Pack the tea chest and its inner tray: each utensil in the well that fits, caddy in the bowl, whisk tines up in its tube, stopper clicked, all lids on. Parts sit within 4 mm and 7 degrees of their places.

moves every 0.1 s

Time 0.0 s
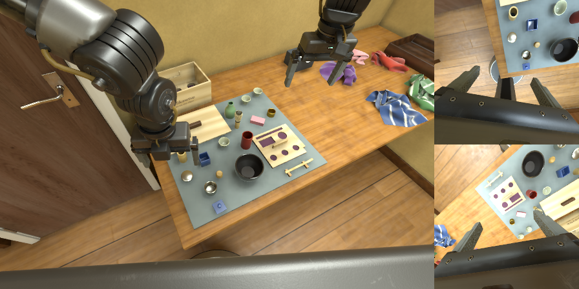C556 R565591366500600500400500494110e604507319 L475612314500600500600500506110e425505317 E497555

hold
R500497500 L500497500
R500490500e500491500 L500490500e500490500
R500482499e500482500 L500482500e500482500
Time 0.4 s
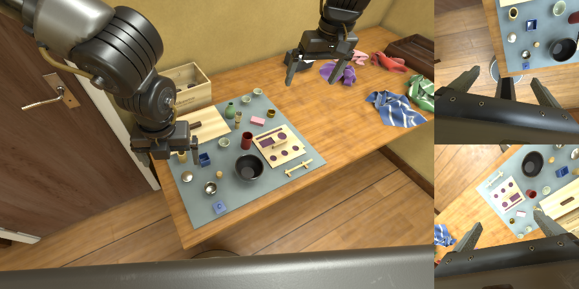C556 R565591366500600500400500494110e604508319 L475611314500600500600500506110e425506316 E497555

R500476499e500476500 L500476499e500476499
R500474499e499476499 L500474499e499475498
R500475500e499477499 L500475500e499477499
R500480500e500480501 L500481500e500481501
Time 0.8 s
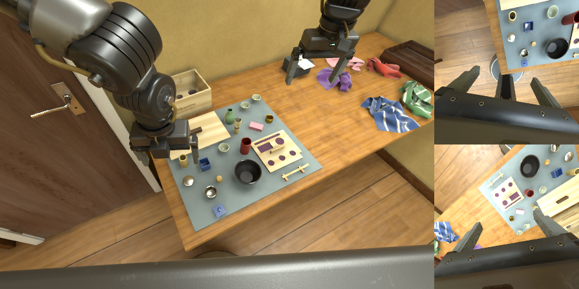C556 R565590366500600500400500494110e604507319 L475610314500600500600500506110e425505316 E497555

R500488500e501485502 L500489500e502487504
hold
R500501500
R500501500
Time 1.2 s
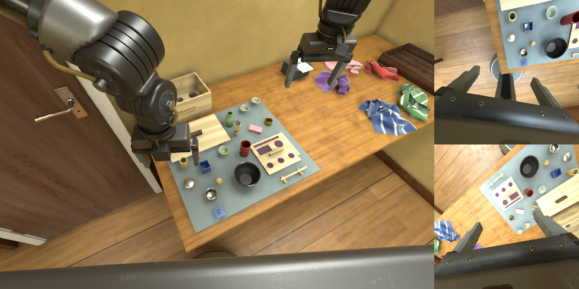C556 R565592365500600500400500494110e604507319 L475612314500600500600500506110e425505317 E497555

hold
hold
hold
B500500495
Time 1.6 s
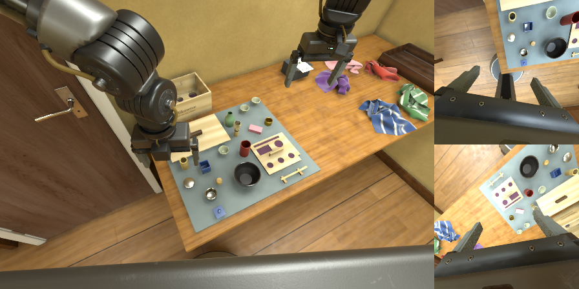C556 R565591366500600500400500494110e604507319 L475612314500600500600500506110e425505317 E497555

B500500485
B500500474
B500500464
R503500499 B500500455
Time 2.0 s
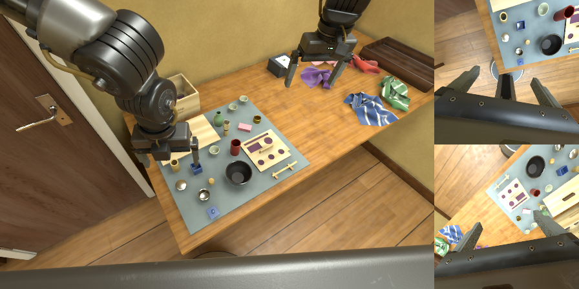C556 R565591365500600500400500494110e602507321 L475612314500600500600500506110e424505315 E497555

L502499500 B500500446
B500500440
R501499499 B500500433
B500500428
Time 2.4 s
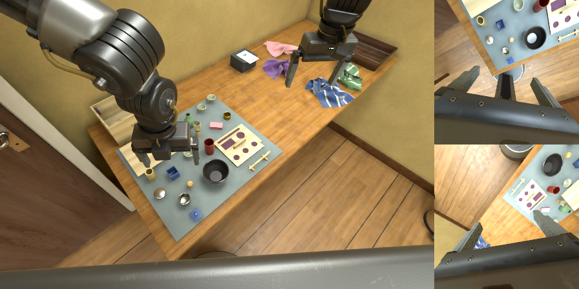C556 R566591365500600500400500494110e602507321 L475612314500600500600500506110e423505314 E497555

R501500499 L501500499 B500500425
B500500423
B500500422
B500500420
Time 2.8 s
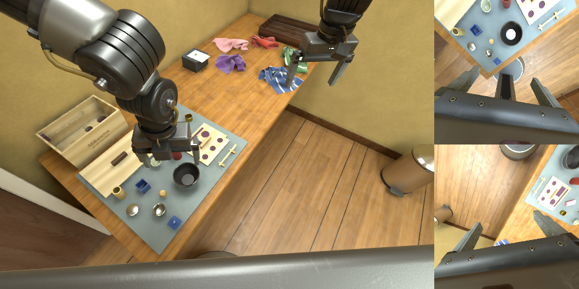C556 R566592365500600500400500494110e601507322 L475612314500600500600500506110e422505314 E497555

R500499499 B500500422
B500500427
B500500430
B500500435
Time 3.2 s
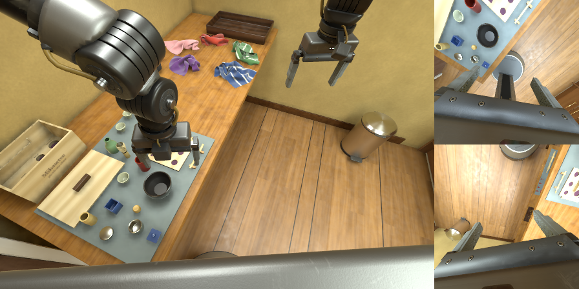C556 R566592365500600500400500494110e602507321 L475612314500600500600500506110e423505315 E497555

B500500443
R498500500 B500500452
B500500461
L498500500 B500500470
